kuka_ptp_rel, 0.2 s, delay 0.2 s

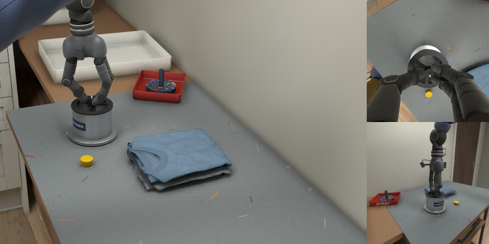R joints 130 28 -123 121 -66 21 -131, 653 -128 115, 5 -6 -100, 61 -79 8, 12, tips 0 -17 176, 15 16 178, -15 17 178. Torso joints 514. Camera -199 -1181 776, 67 57 -48, 67 -74 5

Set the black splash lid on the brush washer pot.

PTP_REL {A1 1.52, A2 0.04, A3 0.14, A4 -0.10, A5 -0.27, A6 1.59, A7 -0.25}
GRIP(22.7)
SET_thumb({thumb_x 0.0, thumb_y -5.2, thumb_z 0.2})
SET_index({index_x 0.0, index_y 5.3, index_z 0.1})
SET_middle({middle_x 0.0, middle_y 5.3, middle_z 0.1})
